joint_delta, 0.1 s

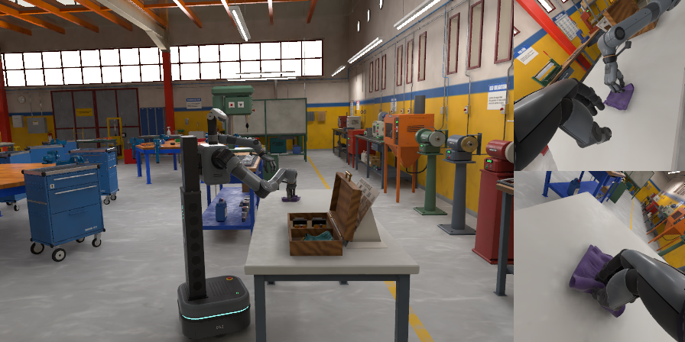R joints 42 22 -43 88 55 -67 -17, 589 31 819, -1 -2 -100, 38 93 -2, 0, tips 17 42 121, 24 58 124, 6 56 123, -14 43 56. L joints 72 102 -74 116 135 -42 -47, 527 272 995, 9 -15 -98, -49 85 -17, 34, tips 17 -22 124, 26 -72 124, 6 -72 124, -13 -40 67. Torso joints 621. Base. Camera -395 -2453 1429, 28 95 -15, 96 -29 -3

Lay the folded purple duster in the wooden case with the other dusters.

R503502503506502493505500t503519492i499489496m500491496r500499500 L500500500500500500500501t500500500i500500500m500500500r500500499 B500500500
